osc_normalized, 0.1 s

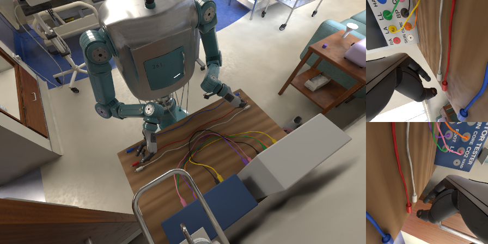R 404 -299 851, 1 -82 -58, 100 2 0, 10, tips 16 29 124, 16 65 126, 7 43 74. L 404 294 850, 1 82 -57, -100 1 0, 10, tips 15 -29 124, 15 -65 126, 6 -43 74. Base. Camera 728 -239 1582, -45 24 -86, 51 86 -3

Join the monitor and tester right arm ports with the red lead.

[-0.001, -0.038, -0.044, 0.000, 0.000, -0.007, 0.80, 0.000, 0.000, 0.000, 0.000, 0.000, 0.000, 0.000, 0.000, 0.000, -0.004, 0.037, -0.041, 0.000, 0.000, 0.008, 0.78, 0.000, 0.000, 0.000, 0.000, 0.000, 0.000, 0.000, 0.000, 0.000, 0.000, 0.000, 0.000]
